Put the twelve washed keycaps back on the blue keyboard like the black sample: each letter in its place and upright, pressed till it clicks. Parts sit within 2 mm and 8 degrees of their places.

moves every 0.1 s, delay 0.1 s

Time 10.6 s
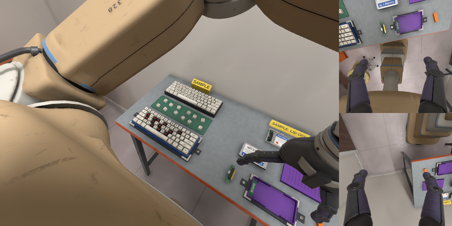C550 R629589203500600500434500575126t500426646i500574647e603496159 L553583272500600500576500435126t500575646i500426647e513503309 E548550

L479509526500467500500e483491522
L476511529500463501500e484499527
L474512532500459500500e484507533
L474514534500456500500e481505532
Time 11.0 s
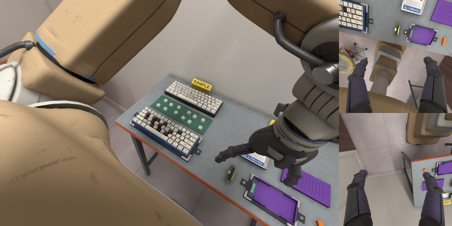C550 R629589203500600500434500575126t500426646i500574647e603496159 L545588283500600500598500478126t500575646i500426647e506502321 E548550

L472514537500453500500e477505532
L470514538500451500500e475510534
L469515539500450500500e473515535
L468516540500448501500e471516533
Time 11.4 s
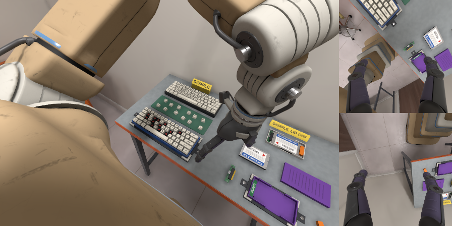C550 R629589203500600500434500575126t500426646i500574647e603496158 L534594298501600500589499545126t500575646i500426647e495505335 E548550

L469516540500448501500e469516530
L469516540500448500500e465517528
L469516540500449500500e463510522
L470515538500451500500e464506516
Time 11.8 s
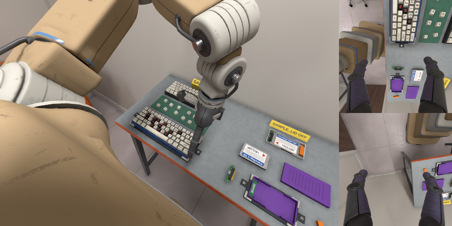C550 R629589203500600500434500575126t500426646i500574647e603496158 L521602315500600500535500594126t500575646i500426647e480511347 E548550

L472514537501452500500
L473514535501455500500
L474513533500457500500
L476512530500461500500
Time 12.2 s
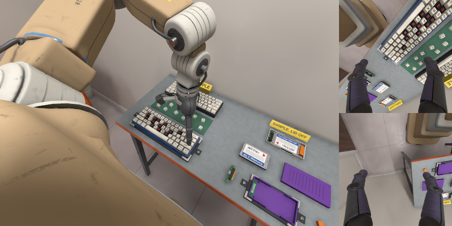C550 R629589203500600500434500575126t500426646i500574647e603496158 L511608330501600500469500595126t500575646i500426647e465517353 E548550

L479510527500465500500
L482509523501471501500
L485507519501476501500
L488505515501481500500e488504501
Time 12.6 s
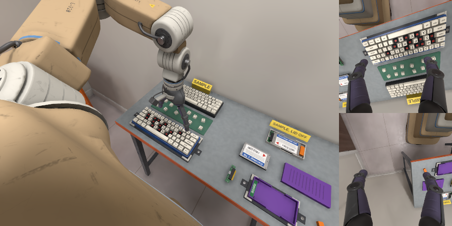C550 R629588203500600500434500575126t500426646i500574647e604496158 L503613341500600500428500570126t500575646i500426647e455522355 E548550

L493502508500489500500
hold
L499499499
hold
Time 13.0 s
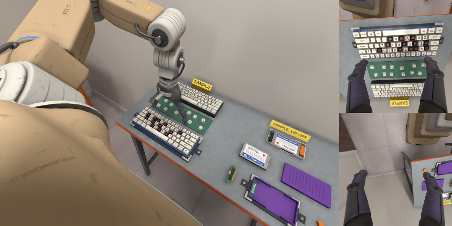C550 R629589203500600500434500575126t500426646i500574647e604496158 L500614344500600500419500559126t500575646i500426647e453522355 E548550

hold
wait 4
L499497499
hold
hold
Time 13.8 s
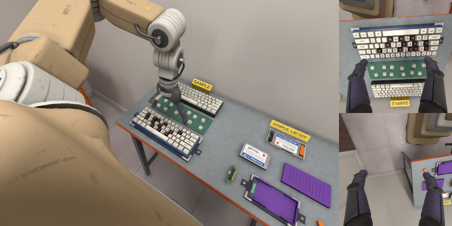C550 R629589203500600500434500575126t500426646i500574647e604496158 L500614344500600500419500559126t500575646i500426647e453522355 E548550

hold
L505498509
L513498520
L520498530
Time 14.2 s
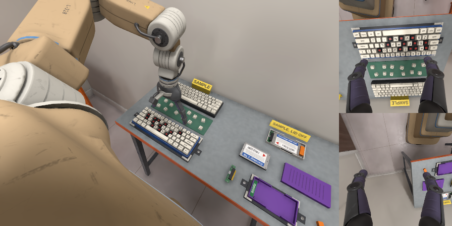C550 R629589203500600500434500575126t500426646i500574647e604496158 L502614347500600500419500559126t500575646i500426647e455522355 E548550

L524497536
L526496540
L525496538501499499500e530498496
L522497533
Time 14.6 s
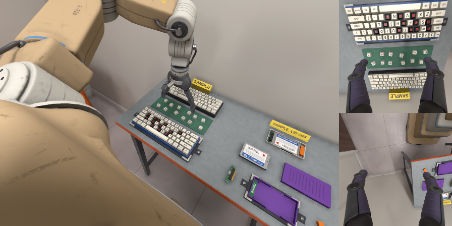C550 R629589203500600500434500575126t500426646i500574647e603496158 L512613362500600499419500559126t500575646i500426647e465522354 E548550

L516497525
L509498514
hold
L499498500
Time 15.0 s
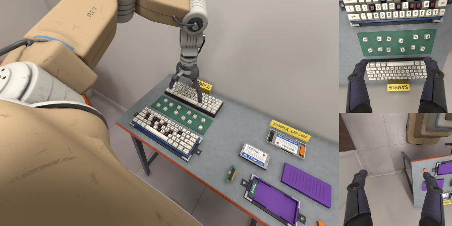C550 R629588202500600500434500575126t500426646i500574647e603496158 L518612371500600499419500559126t500575646i500426647e471522353 E548550

hold
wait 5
L498499499
hold
hold
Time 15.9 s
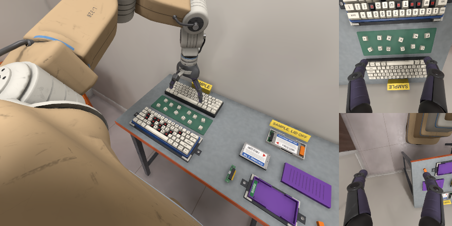C550 R629588202500600500434500575126t500426646i500574647e603496158 L518612371500600500419500559126t500575646i500426647e470522353 E548550

hold
L496501502500507500500t500488500i500512500
L493504504500514500500
L489506506500520500500t500490499i500511499
L487507508500525500500t500493499i500510499
